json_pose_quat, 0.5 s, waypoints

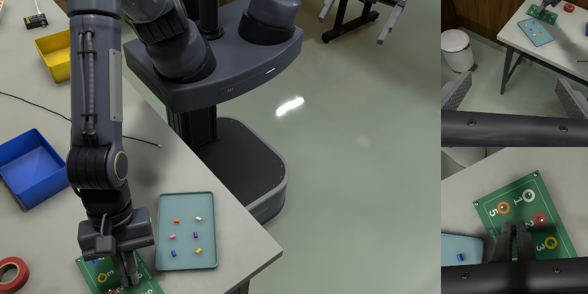R 489 -536 808, 33 -13 -93, -36 -93 0, 6. L 411 36 1047, 26 -77 -58, -92 -38 8, 110. Camera 821 -584 1470, -54 40 -74, 59 80 0
{"right": {"position": [0.489, -0.536, 0.808], "rotation": [0.032, 0.967, -0.179, 0.179], "gripper": 0.006}, "left": {"position": [0.411, 0.036, 1.047], "rotation": [0.286, 0.747, -0.480, 0.360], "gripper": 0.110}}

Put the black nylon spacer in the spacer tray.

{"right": {"position": [0.485, -0.531, 0.838], "rotation": [0.031, 0.967, -0.177, 0.179], "gripper": 0.000}, "left": {"position": [0.411, 0.037, 1.047], "rotation": [0.286, 0.747, -0.480, 0.361]}}
